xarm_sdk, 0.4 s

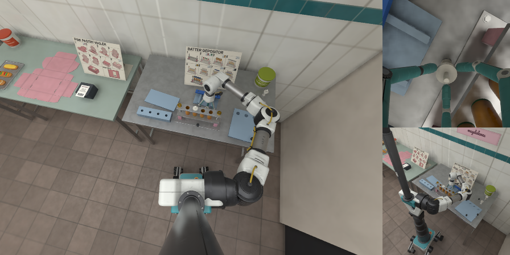R 595 -124 70, 0 0 -100, -96 29 0, 37, tips 0 -24 199, 22 13 200, -22 13 199. Base. Head 0 69. Camera 38 -7 1095, 36 0 -93, 0 -100 0
arm.set_servo_cartesian([595.3, -124.1, 70.4, -179.9, 0.0, -107.1])
arm.set_gripper_position(178)
arm.move_thumb(0.0, -24.0, 199.3)
arm.move_index(21.6, 12.5, 199.6)
arm.move_middle(-21.8, 12.8, 199.0)
base.move(0.0, 0.0, 0.0)
head.move(0.0, 68.6)

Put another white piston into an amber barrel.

arm.set_servo_cartesian([595.3, -124.2, 70.4, -179.9, 0.0, -107.1])
arm.set_gripper_position(81)
arm.move_thumb(0.0, -15.9, 197.4)
arm.move_index(10.7, 6.1, 196.6)
arm.move_middle(-12.2, 6.8, 197.0)
base.move(0.0, 0.1, 0.0)
